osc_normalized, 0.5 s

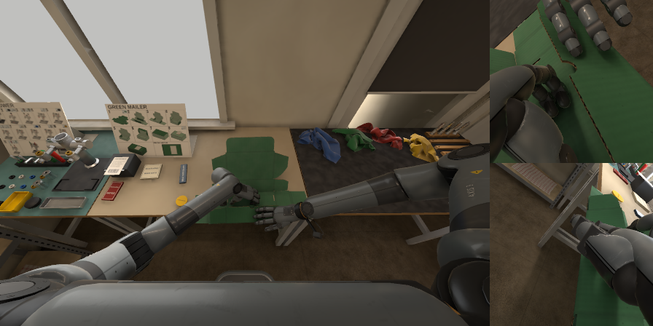R 353 -145 817, 1 7 -100, 11 99 7, 28, tips 58 103 73, 33 143 97, 6 153 102, -22 146 93. L 459 5 806, 0 11 -99, -6 99 11, 79, tips 18 13 121, 27 -81 104, 6 -84 109, -16 -79 105. Base. Head 0 52. Camera 122 0 1548, 62 0 -79, 0 -100 0

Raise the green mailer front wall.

[-0.334, 0.005, 0.029, 0.113, -0.015, -0.004, 0.41, 0.000, 0.000, 0.000, 0.000, 0.000, 0.000, 0.000, 0.000, 0.000, 0.001, -0.004, 0.015, 0.000, 0.000, 0.000, 0.000, 0.000, 0.000, -0.34, 0.000, 0.000, 0.000, 0.000, 0.000, 0.000, 0.000, 0.000, 0.000, 0.000, 0.000, 0.000, 0.000, 0.000, 0.000, 0.000, 0.000]
